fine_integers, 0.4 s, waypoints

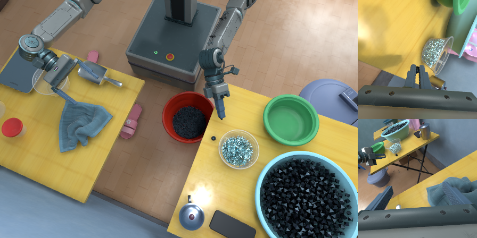R 667 -59 147, 20 85 -48, 90 -35 -25, 110. L 554 425 54, 66 48 -58, 38 45 81, 7. Camera 883 411 919, -28 -14 -95, -36 93 -3
66723,-5922,14664,-19097,-11007,-8971,11000,55378,42473,5384,9516,22447,10776,685

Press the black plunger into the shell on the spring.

66695,-5852,14696,-19091,-11004,-8981,11000,58143,41898,5369,2095,24968,7992,522
